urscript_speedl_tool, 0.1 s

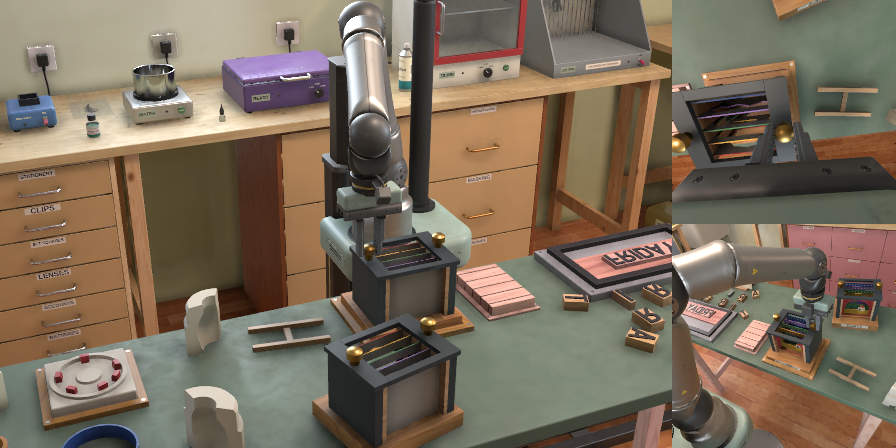R 54 759 1459, 0 100 0, -95 0 -33, 24. Base. Camera 934, 0 44 90, 100 1 0

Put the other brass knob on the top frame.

speedl(in_tool([0.000, 0.000, 0.000, 0.00, 0.00, -0.36]), a=5)
rq_move(175)
set_base([0.000, 0.000, 0.00])
